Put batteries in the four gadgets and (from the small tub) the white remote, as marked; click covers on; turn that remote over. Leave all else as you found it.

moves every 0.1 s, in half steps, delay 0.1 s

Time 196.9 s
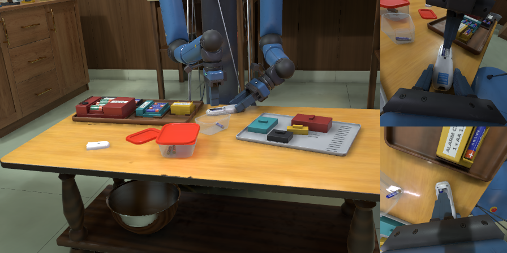C521 R517615604500600500477500597000e486575675 L535618608417553481477500597049e585578699

R500514500
R500516500
R500516500
R500514500
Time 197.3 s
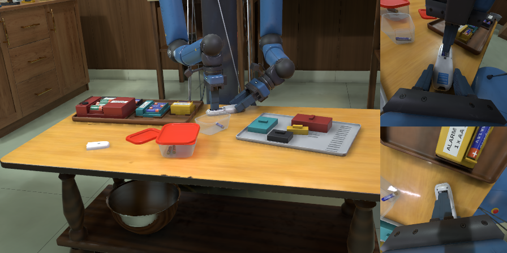C521 R517618604500600500477500597000e485575675 L535618608417553481477500597049e585578699

R500514500
hold
hold
R499502502
R499488502
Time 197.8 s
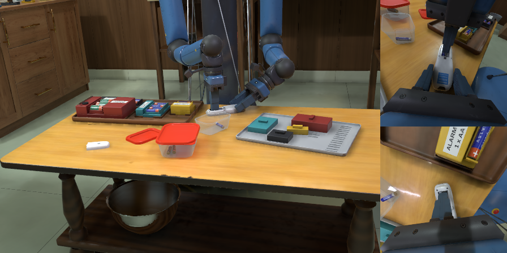C521 R517618604500600500477500597000e485576675 L535618608417553480477500597049e585578699

R500474500
R500468500
R500484500
R500502500
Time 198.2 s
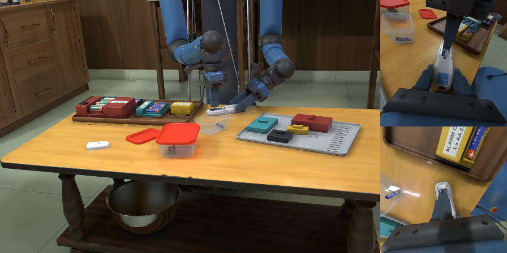C521 R517613604500600500477500597000e486575674 L535618608417553480477500597049e585578699

R500508500
R500510500
R500514500
R500520500
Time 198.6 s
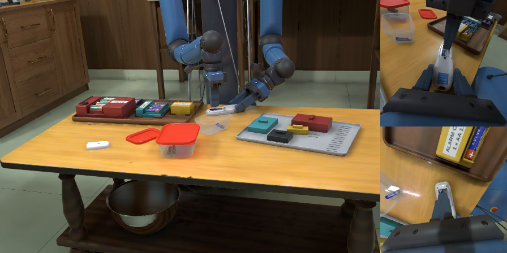C521 R517615604500600500477500597000e486575675 L535618608417553481477500597049e585578699

R500522500
R500520500
R500514500
hold
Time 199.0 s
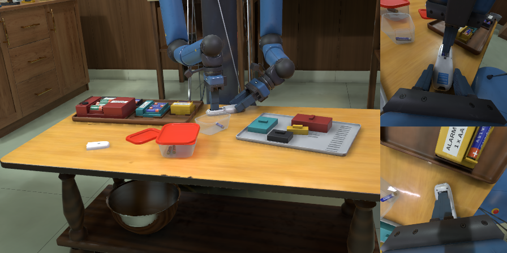C521 R517618604500600500477500597000e485575675 L535618608417553480477500597049e585578699

hold
R500484500
R499454498500506500517
R501446488497540497500
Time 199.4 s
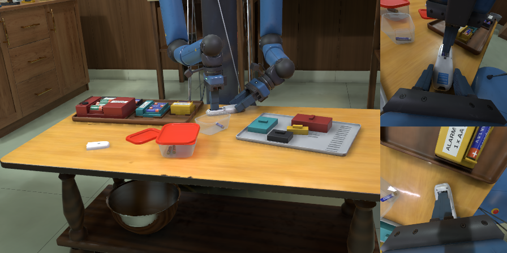C521 R517614604500600500479500598000e486575674 L535618608417553481477500597049e585578699

R502460478495578495500
R501478471500596494500
R500488469503600495500
R500492469505602497500
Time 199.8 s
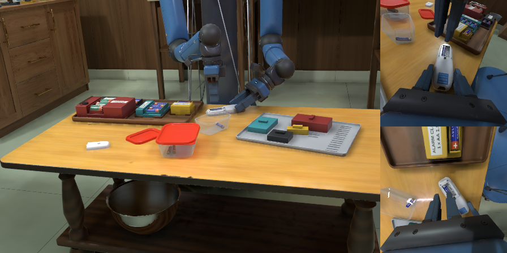C521 R517608599503600498535501594017e487574669 L535618608417553481477500597049e585578699

R502494469507602498500
R502494469507600496500
R502494469507600498500
R500496469509602498500
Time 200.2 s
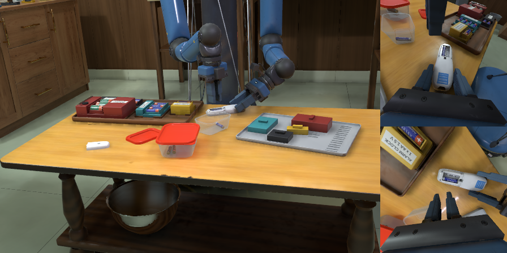C521 R517607592504600501590496543017e489571662 L535618608417553481477500597049e585578699

R500496469508602500500
R502496469510600501500
R501498471510600501500
R501498471508602502500
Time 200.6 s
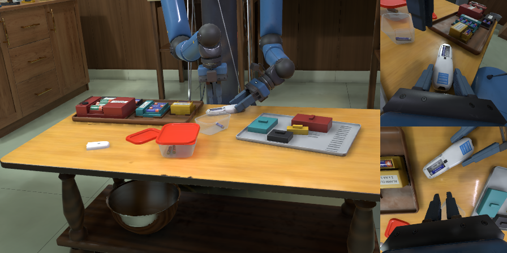C521 R518606585506600505591496459017e490568655 L535618608417553481477500597049e585578699

R502498469508602502500
R502498469508602502500
R502498469508600502500
R502498469510600503500
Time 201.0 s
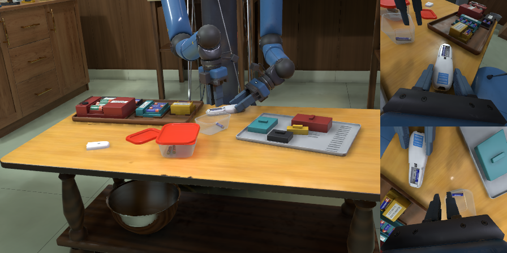C521 R518606579507600505546501411017e491565649 L535618608417553481477500597049e585578699

R500498469510602503500
R500498469510600503500
R501500471510600503500
R501504471511600505500
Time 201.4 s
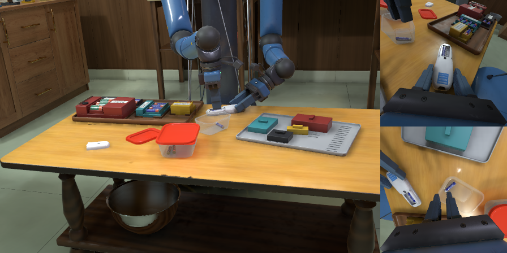C521 R518605572510599507472509404017e491561643 L535618608417553481477500597049e585578699

R502506469511596505500
R500506475510578503500
R500504484506556502500
R500500492502530501500
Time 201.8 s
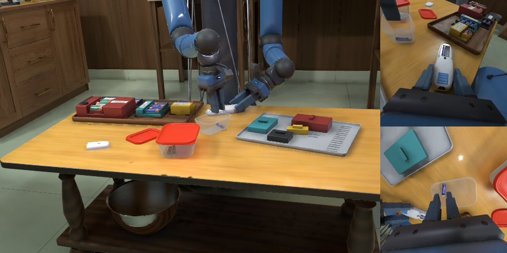C521 R518607566512599508420514441017e491557638 L535618608417553481477500597049e585578699

hold
hold
hold
hold
R499498502498476501483
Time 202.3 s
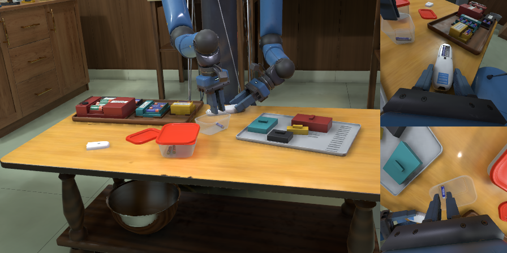C521 R518607566512599507416514448017e491557638 L535618608417553481477500597049e585578699

R501496502494448500500
R501494502490424497500
R501494504488408497500
R501496504488402499500
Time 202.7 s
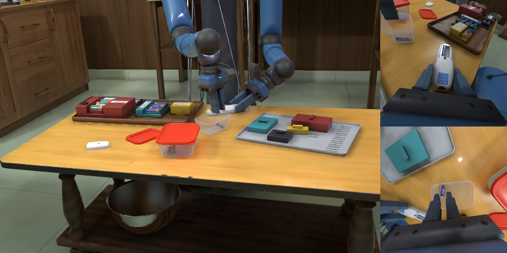C521 R518606566510599506454510412000e492558639 L535618608417553481477500597049e585578699

R501498504490400499500
R501500504490400499500
R501502504490400497500
R501502504492400500500
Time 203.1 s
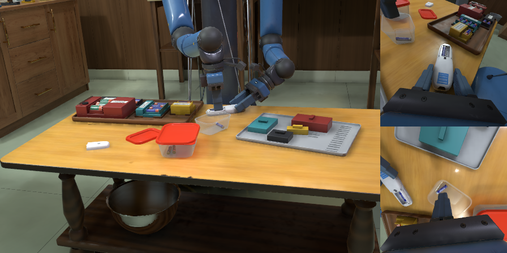C521 R519606567507600504518503402000e493559641 L535618608417553480477500597049e585578699

R501502504492400500500
R501500504494400500500
R501500504494398500500
R501500502493398502500
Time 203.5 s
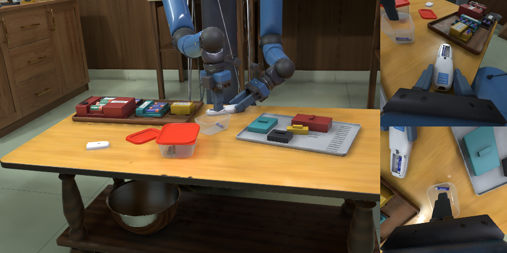C521 R519606568504600503586498449000e493559642 L535618608417553480477500597049e585578699

R501502502493400502500
R501502504495400503500
R501504504497404503500
R501504504498422501500
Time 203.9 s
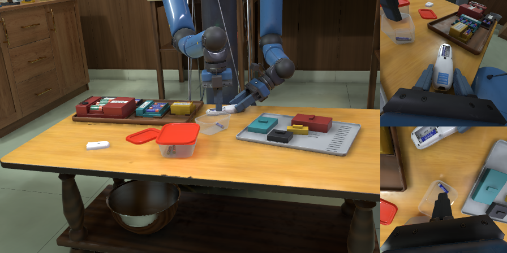C521 R519607569501600500598499522000e494560643 L535618608417553480477500597049e585578699

R501502502498446501500
R499500502499472502500
R500500500500490500500
hold
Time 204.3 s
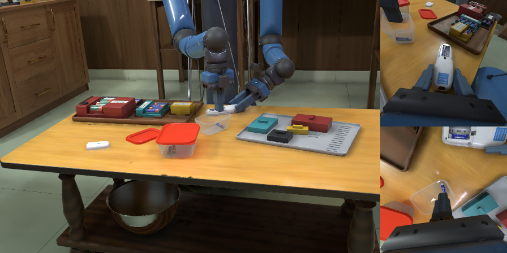C521 R519607569500600500589500546000e494561644 L535618608417553480477500597049e585578699

hold
hold
R501498498499502502500
R501496498499504502500
hold
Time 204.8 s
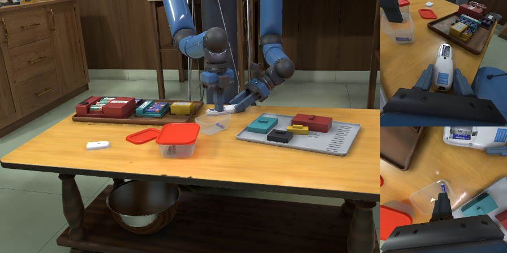C521 R519607569500600500589500546000e494561644 L535618608417553480477500597049e585578699

hold
R500500500
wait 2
R496510501507498489500
R494524500512496478500
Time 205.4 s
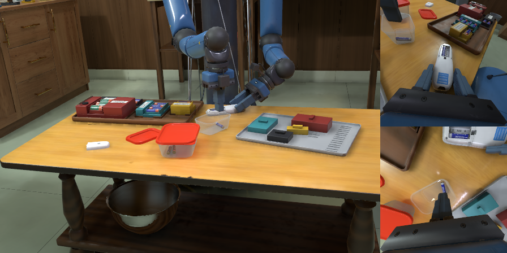C521 R519608569503600502589497545000e493560643 L535618608417553480477500597049e585578699

R496540501508496484500
R501548502504498493500
R505544505
R501532502
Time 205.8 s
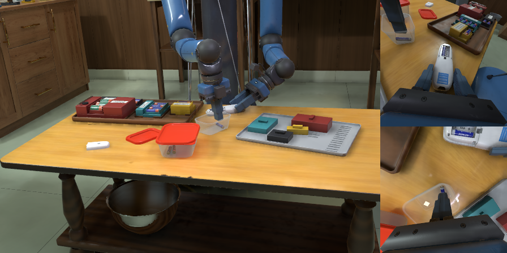C521 R519618569511599506588487546000e491560643 L535618608417553481477500597049e585578699

R496518499
R489504493
R486502492
R486502492
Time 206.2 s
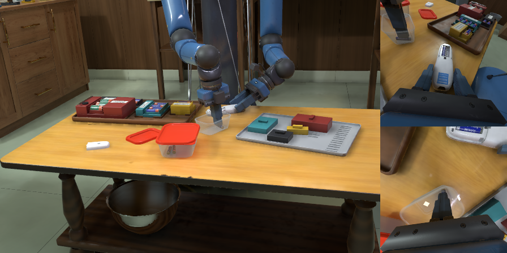C521 R517619568511599506588487546000e491560642 L535618608417553480477500597049e585578699

R487500493
R489496495
R493472496
R499448498500506500517
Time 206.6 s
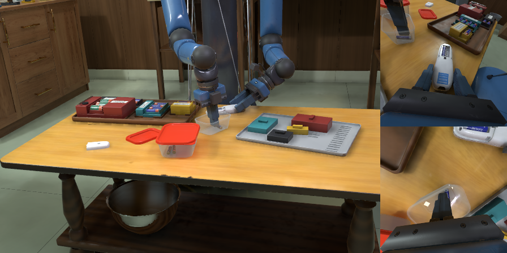C521 R515617567511599506588487546000e490560641 L535618608417553481477500597049e585578699

R501440498501530502500
R502448501505556503500
R502466501509578505500
R502484499511592507500
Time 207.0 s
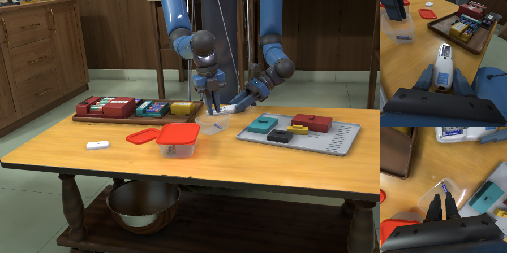C521 R515606567511599505599489510017e490559641 L535618608417553481477500597049e585578699

R502494499511598507500
R504496501509600506500
R504500501509600506500
R502502499509598506500
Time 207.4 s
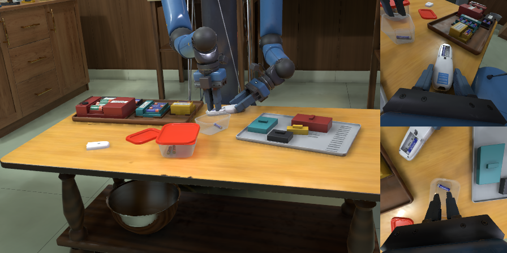C521 R516605567509599505579496439017e491559640 L535618608417553480477500597049e585578699

R502502499507598506500
R502500501507598506500
R502500501507600506500
R502498499507600506500
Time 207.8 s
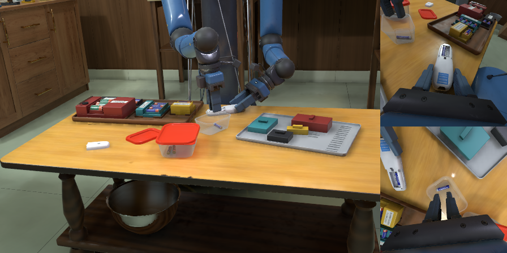C521 R516606567508600504516503401017e491559641 L535618608417553480477500597049e585578699

R504500499507598504500
R504502499507598504500
R502504499507598506500
R502506501505594505500
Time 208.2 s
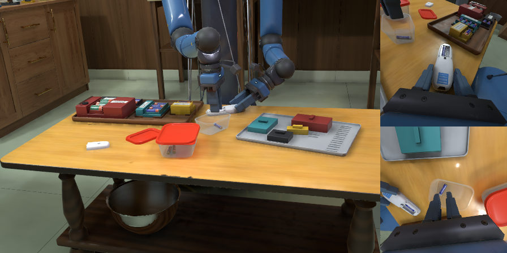C521 R517606566507600504445507417017e492559640 L535618608417553481477500597049e585578699

R502504501503576505500
R500504500503554503500
R500502500502530501500
R500500500
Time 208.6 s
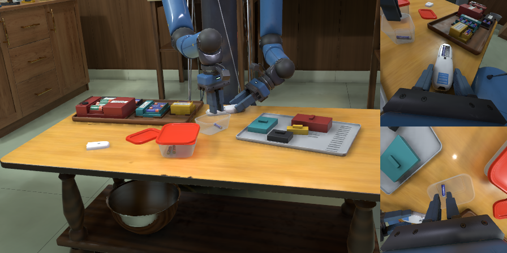C521 R517607567506600503415507448017e492559641 L535618608417553481477500597049e585578699

hold
hold
hold
R504522501
R506544502500502500500
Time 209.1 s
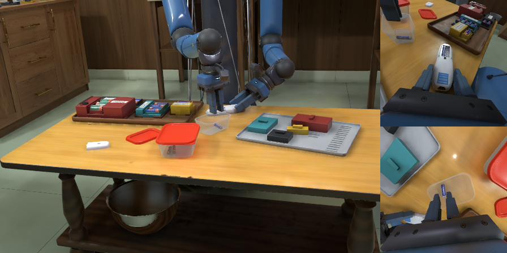C521 R517607566506600503415507448017e492559641 L535618608417553481477500597049e585578699

R506552502
R504548501
R501538502
R501526502
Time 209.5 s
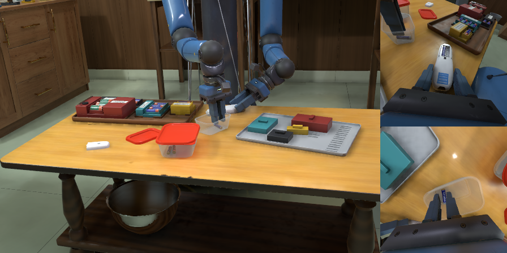C521 R518618567506600504415507449017e492559642 L535618608417553481477500597049e585578699

R500512500
R500504500
hold
R500498500500500500483
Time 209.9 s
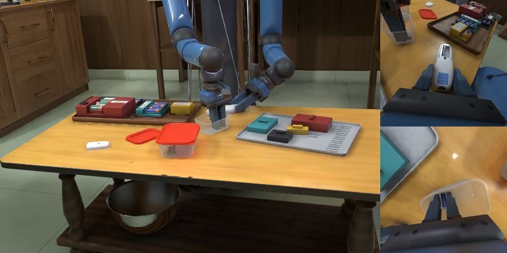C521 R518621567506600503415507448017e492559642 L535618608417553481477500597049e585578699

R500498500
hold
hold
hold
hold
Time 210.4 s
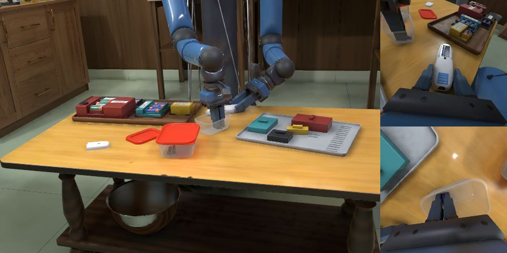C521 R518621567506600503415507448009e492559642 L535618608417553481477500597049e585578699

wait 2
R500472500
R500444500
R500424500500498500500
R501420502500492500500
